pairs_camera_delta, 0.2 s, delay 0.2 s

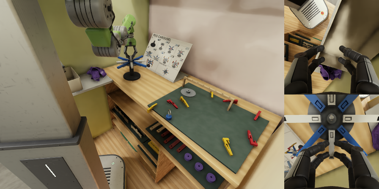R -92 -304 1112, 0 82 58, -99 8 -12, 9, tips 18 -12 145, 18 13 145, -18 12 145, -18 -13 146. L -523 -135 857, 5 74 67, -88 -29 39, 38, tips 18 27 147, 18 -27 147, -18 -27 147, -18 27 147. Base. Camera 558, 0 -80 -60

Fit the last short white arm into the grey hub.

R: position x=+1 y=+1 z=+0 grip=+4 thumb thumb_x=+0 thumb_y=-2 thumb_z=+0 index index_x=+0 index_y=+3 index_z=+0 middle middle_x=+0 middle_y=+2 middle_z=+0 ring ring_x=+0 ring_y=-2 ring_z=+1 | L: position x=+0 y=+0 z=+0 rotation rx=+0.0 ry=-0.1 rz=+0.1 thumb thumb_x=+0 thumb_y=+0 thumb_z=+0 index index_x=+0 index_y=+0 index_z=+0 middle middle_x=+0 middle_y=+0 middle_z=+0 ring ring_x=+0 ring_y=+0 ring_z=+0
